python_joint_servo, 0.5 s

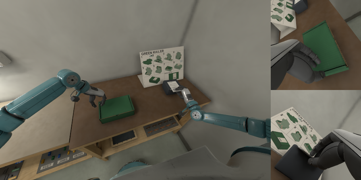R joints 9 66 -51 89 -85 -54 154, 493 -460 78, 84 -8 -53, 53 -5 85, 4, tips 15 37 125, 21 56 125, 4 56 126. L joints 69 30 -68 89 77 -77 -18, 487 108 129, -13 22 -97, -31 92 25, 21, tips 15 -28 124, 21 -65 125, 4 -65 125. Torso joints 350. Base. Head -16 47. Camera 130 -22 586, 66 -19 -73, -27 -96 0
right.servo_j([0.165, 1.158, -0.884, 1.548, -1.483, -0.939, 2.687])
right.gripper.move(0.004)
right.move_thumb(0.015, 0.037, 0.125)
right.move_index(0.021, 0.056, 0.125)
right.move_middle(0.004, 0.056, 0.126)
left.servo_j([1.206, 0.528, -1.179, 1.548, 1.339, -1.342, -0.310])
left.gripper.move(0.021)
left.move_thumb(0.015, -0.028, 0.124)
left.move_index(0.021, -0.065, 0.125)
left.move_middle(0.004, -0.065, 0.125)
torso.move(0.350)
base.move(0.000, 0.000, 0.000)
head.move(-0.278, 0.819)

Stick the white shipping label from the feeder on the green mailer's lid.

right.servo_j([0.159, 1.199, -0.866, 1.604, -1.441, -0.931, 2.658])
right.gripper.move(0.000)
right.move_thumb(0.017, 0.055, 0.118)
right.move_index(0.020, 0.046, 0.121)
right.move_middle(0.004, 0.049, 0.122)
left.servo_j([1.206, 0.530, -1.179, 1.551, 1.339, -1.342, -0.309])
left.move_thumb(0.015, -0.028, 0.125)
left.move_index(0.021, -0.064, 0.125)
head.move(-0.277, 0.819)
